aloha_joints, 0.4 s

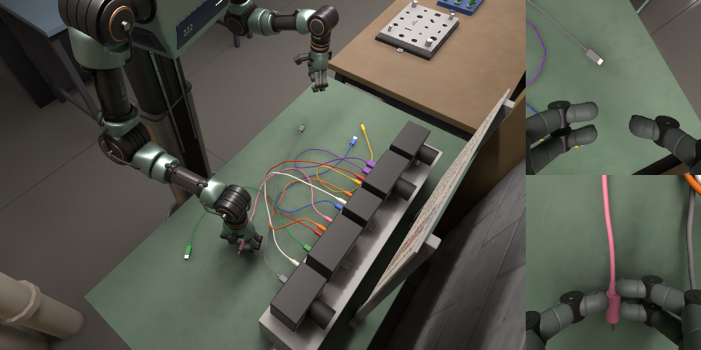R joints -11 10 94 9 -80 -12, 359 -298 11, 5 -1 -100, 98 21 5, 5, tips 0 -12 128, 12 9 130, -12 11 130. L joints -14 15 125 15 -110 -41, 332 280 171, 0 0 -100, -64 77 0, 26, tips 0 22 130, 12 -21 130, -12 -21 130. Torso joints 882. Base. Camera 612 -620 954, -28 50 -82, 89 46 -2
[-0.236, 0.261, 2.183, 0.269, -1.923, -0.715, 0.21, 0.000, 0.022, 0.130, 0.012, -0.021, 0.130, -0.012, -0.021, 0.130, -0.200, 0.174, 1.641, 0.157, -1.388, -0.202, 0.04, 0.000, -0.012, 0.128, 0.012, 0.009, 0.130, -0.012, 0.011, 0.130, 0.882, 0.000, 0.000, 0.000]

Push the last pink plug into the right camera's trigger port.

[-0.235, 0.259, 2.182, 0.267, -1.924, -0.717, 0.21, 0.000, 0.021, 0.130, 0.012, -0.021, 0.130, -0.012, -0.022, 0.130, -0.178, 0.296, 1.837, 0.286, -1.597, -0.530, 0.00, 0.000, 0.000, 0.120, 0.012, -0.002, 0.124, -0.012, -0.002, 0.123, 0.882, 0.000, 0.000, 0.000]
